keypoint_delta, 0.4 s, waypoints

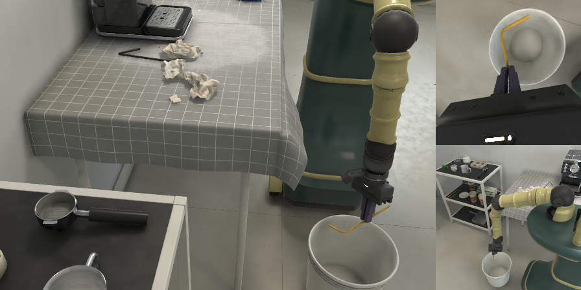R 438 918 831, -2 96 -26, -42 23 88, 5. Camera 1327, 1 62 78, 100 -1 0

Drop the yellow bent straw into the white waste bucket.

R500547499498501505502499497
